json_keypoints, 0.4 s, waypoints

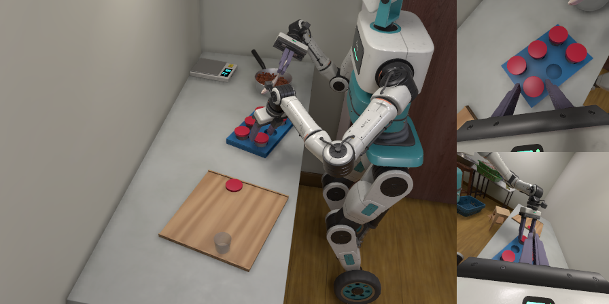R 395 -82 224, 23 94 -24, 91 -12 40, 3. L 456 125 67, 24 -36 -90, -83 -56 0, 68. Base. Camera 453 1499 1091, 7 -77 -63, -100 -10 1
{"right": {"points": [367.2, -195.3, 252.6, 384.1, -80.7, 219.2, 405.4, -83.5, 228.5]}, "left": {"points": [427.1, 167.5, 175.1, 419.6, 99.9, 66.9, 492.0, 149.3, 66.5]}, "base": [0.0, 0.0, 0.000]}

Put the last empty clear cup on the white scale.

{"right": {"points": [367.1, -195.3, 252.7, 385.6, -80.9, 219.9, 403.8, -83.3, 227.9]}, "left": {"points": [426.3, 203.4, 207.1, 435.8, 135.4, 99.3, 496.5, 198.7, 100.5]}}
